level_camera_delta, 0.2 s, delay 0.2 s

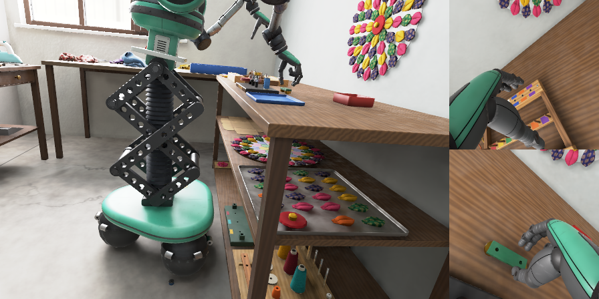R 289 68 1221, 0 100 0, 100 0 8, 36, tips 15 21 124, 23 73 125, 7 72 126, -10 41 66, -22 39 59. L 198 -135 1587, 0 100 0, -100 0 -10, 96, tips 15 12 123, 21 -106 124, 4 -106 125, -13 -107 122, -28 -104 102. Base. Camera 916, 3 31 95, 100 -9 0

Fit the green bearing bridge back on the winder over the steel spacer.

R499514501500496500501t500500500i500500501r500500500l500501500 L500500500 B500500500
